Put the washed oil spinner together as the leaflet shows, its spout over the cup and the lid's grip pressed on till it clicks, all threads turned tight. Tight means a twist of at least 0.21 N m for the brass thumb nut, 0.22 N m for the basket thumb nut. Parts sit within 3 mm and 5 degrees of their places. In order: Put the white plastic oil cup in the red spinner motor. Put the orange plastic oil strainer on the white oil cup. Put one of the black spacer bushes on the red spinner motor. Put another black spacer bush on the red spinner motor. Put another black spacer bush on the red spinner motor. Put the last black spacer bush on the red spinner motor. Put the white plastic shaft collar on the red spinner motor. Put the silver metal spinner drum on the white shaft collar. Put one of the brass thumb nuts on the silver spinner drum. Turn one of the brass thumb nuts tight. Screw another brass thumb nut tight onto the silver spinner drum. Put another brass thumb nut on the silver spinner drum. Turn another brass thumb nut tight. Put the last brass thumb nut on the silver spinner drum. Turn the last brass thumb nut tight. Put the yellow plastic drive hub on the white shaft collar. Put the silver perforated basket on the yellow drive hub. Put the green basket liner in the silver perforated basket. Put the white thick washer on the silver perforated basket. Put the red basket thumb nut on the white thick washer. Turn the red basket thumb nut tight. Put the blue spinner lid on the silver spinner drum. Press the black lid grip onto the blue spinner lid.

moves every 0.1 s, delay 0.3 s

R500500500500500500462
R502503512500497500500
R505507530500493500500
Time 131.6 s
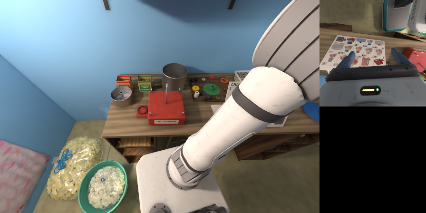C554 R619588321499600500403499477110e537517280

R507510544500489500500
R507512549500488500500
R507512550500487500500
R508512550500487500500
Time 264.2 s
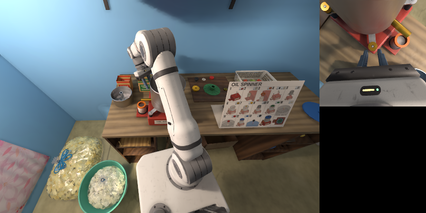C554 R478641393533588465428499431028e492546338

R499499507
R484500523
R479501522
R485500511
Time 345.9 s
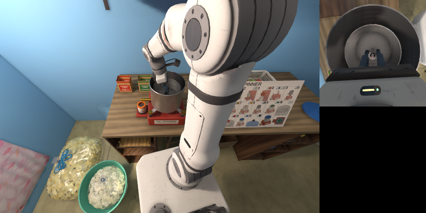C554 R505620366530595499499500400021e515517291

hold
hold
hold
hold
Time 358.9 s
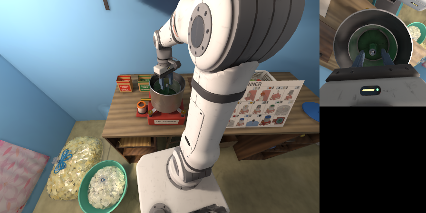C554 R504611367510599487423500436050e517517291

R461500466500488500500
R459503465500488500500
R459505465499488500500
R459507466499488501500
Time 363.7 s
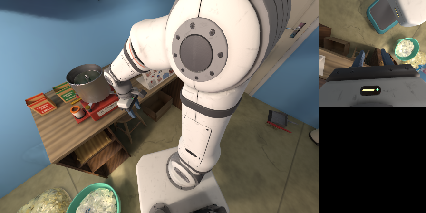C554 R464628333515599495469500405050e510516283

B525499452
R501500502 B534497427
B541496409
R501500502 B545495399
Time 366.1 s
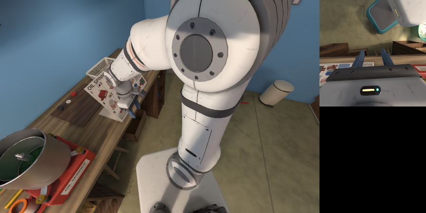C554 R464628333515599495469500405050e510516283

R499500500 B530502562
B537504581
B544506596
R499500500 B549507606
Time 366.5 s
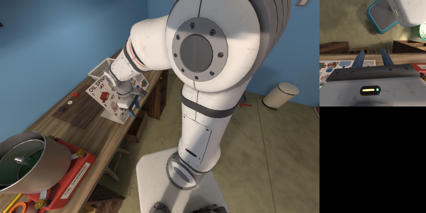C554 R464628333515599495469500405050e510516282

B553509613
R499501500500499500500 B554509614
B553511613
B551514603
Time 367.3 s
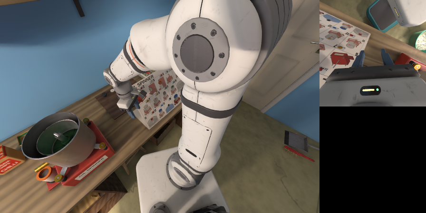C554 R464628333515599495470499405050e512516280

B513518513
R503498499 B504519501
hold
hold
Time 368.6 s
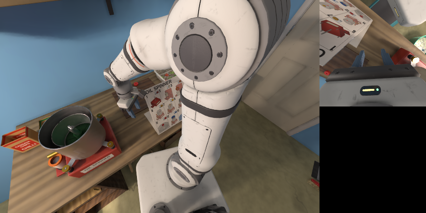C554 R464628333515599494469499405050e510516283

R472516538501497502500
R473517541501497502500
R474517543501497503500
R476516543502497503500
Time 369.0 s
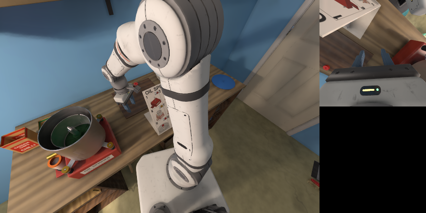C554 R453634348513599495472499404050e498521297

R478516544501497502500
R480517545501497502500
R483516546501497503500
R485515546501497503500
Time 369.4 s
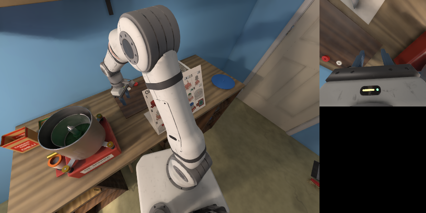C554 R443641366510600497477499403050e487529311

R488514547501498503500
R491514548501498503500
R494513549501497502500
R495513549501497502500
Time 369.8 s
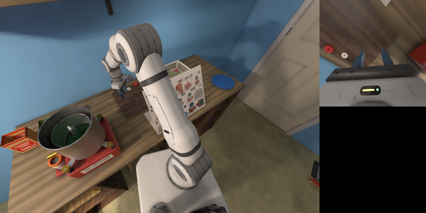C554 R435649386506600498481499402050e480541325

R495515549501497503500
R496517546501497503500
R498520534
R498520522501499501500
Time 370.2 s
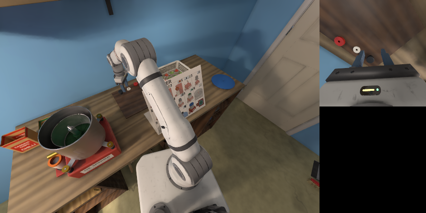C554 R432655407503600499485499401050e477555338

R499512510
hold
hold
hold
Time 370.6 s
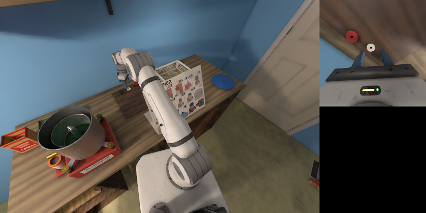C554 R431663422501600499488499401050e475570348

R500500500
hold
hold
R500510500
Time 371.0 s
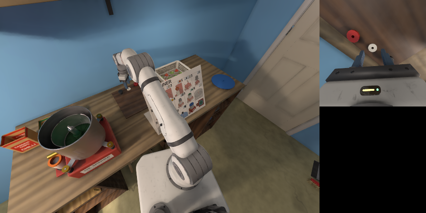C554 R431664423500600500488500401050e475570349

R500520500
R500523500
R500517500
R500509500
hold
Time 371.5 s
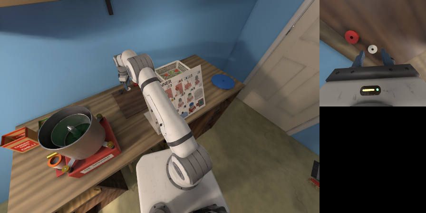C554 R431668423500600500488500401050e475573350

R500500500
hold
hold
hold
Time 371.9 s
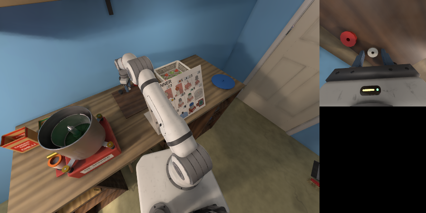C554 R431673423500600500488500401050e474575351

R500500500501500500477
hold
hold
hold
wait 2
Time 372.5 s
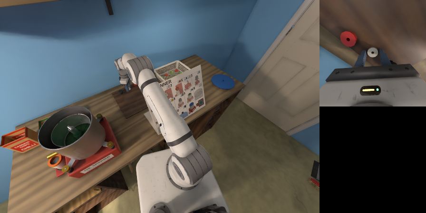C554 R431673423500600501488501401035e474575351

R500491500
R500476499
R501461499
R501452499
R500448500
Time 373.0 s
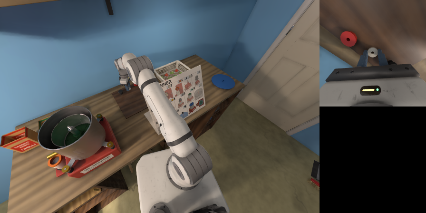C554 R431672423500600500488500401029e474574350

R500447499499500500500
R500447495
R500449488
R499454478
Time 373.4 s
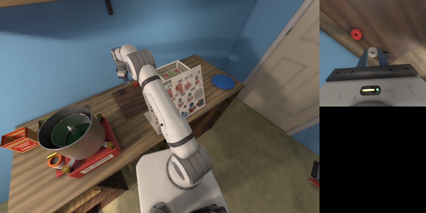C554 R431653423500600501488501401029e476565347

R499462467
R499470459
R499477453
R499482450
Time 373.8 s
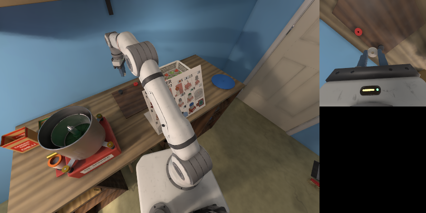C554 R431631418500600500488500401029e479555340

R498485449
R497485450
R496485450499501500500
R494485450
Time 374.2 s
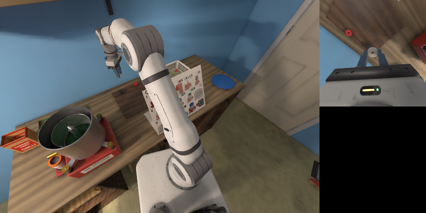C554 R430621399500600500488500401029e483539325

R493485450
R491484450
R489484450
R487485451
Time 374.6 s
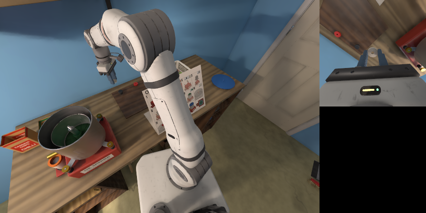C554 R428614377500600500487500401029e487529310

R485486452
R482486453
R481486453
R479485454
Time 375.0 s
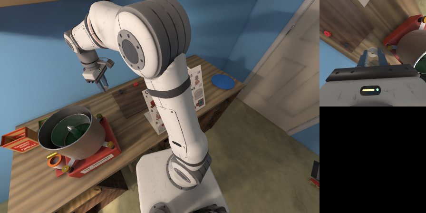C554 R423608356500600500487500401029e491523298

R478486454499501501500
R476486455
R476486455
R475491455
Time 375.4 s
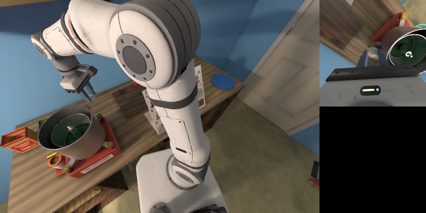C554 R415601335501600500487500401029e492521289

R476498455
R480508463
R487518477
R494520489
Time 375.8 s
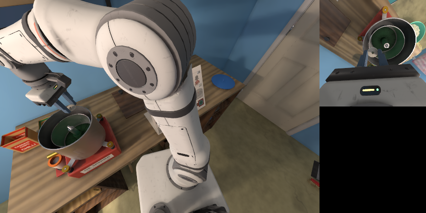C554 R404596316500600500486500401029e490521284

hold
R500502499
hold
hold
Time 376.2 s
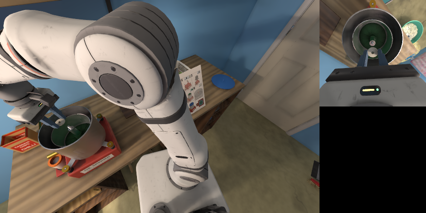C554 R398602305500600499486500401029e486522282

hold
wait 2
R507504501
R512509501
R510510500
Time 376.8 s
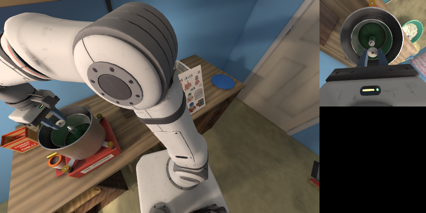C554 R397603304500600499486499401029e485522282

R503509500
R500508500
R500507500
R500507500
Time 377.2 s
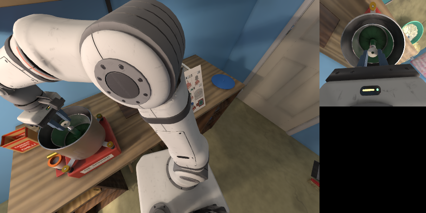C554 R401606305500600499486499401029e487521281

R500508500
R500510500
R500510500
R500506500
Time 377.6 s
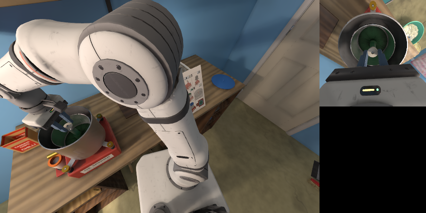C554 R401609305500600499486499401029e487522282

R500502500
hold
hold
R500501500500500500524
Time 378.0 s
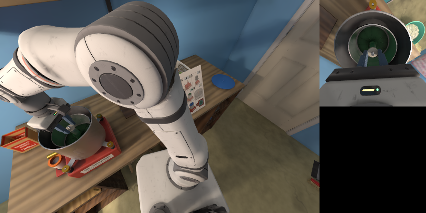C554 R401613305500600499486499401029e486522282

hold
hold
hold
hold
hold
